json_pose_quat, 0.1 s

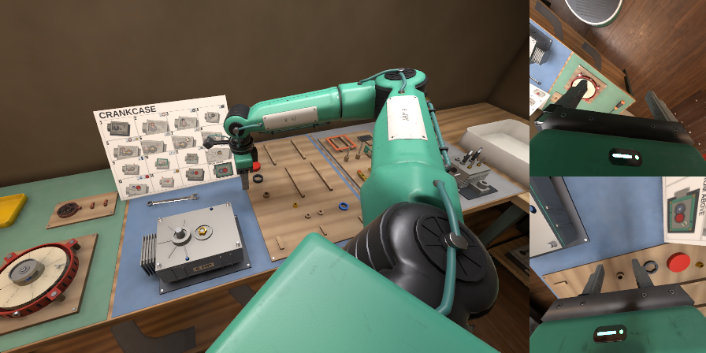R 516 -426 89, 0 0 -100, 80 -60 0, 52. L 465 315 428, 0 0 -100, 0 100 0, 110. Base. Head -49 42. Camera 109 -63 597, 49 -55 -68, -75 -66 0
{"right": {"position": [0.516, -0.426, 0.089], "rotation": [0.000, 0.893, 0.450, 0.000], "gripper": 0.052}, "left": {"position": [0.465, 0.315, 0.428], "rotation": [0.001, 0.000, -1.000, 0.000], "gripper": 0.110}, "base": [0.000, 0.000, 0.000], "head": [-0.849, 0.739]}

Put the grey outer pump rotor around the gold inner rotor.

{"right": {"position": [0.529, -0.473, 0.067], "rotation": [0.000, 0.883, 0.469, -0.001]}, "left": {"position": [0.465, 0.316, 0.428]}, "head": [-0.847, 0.739]}
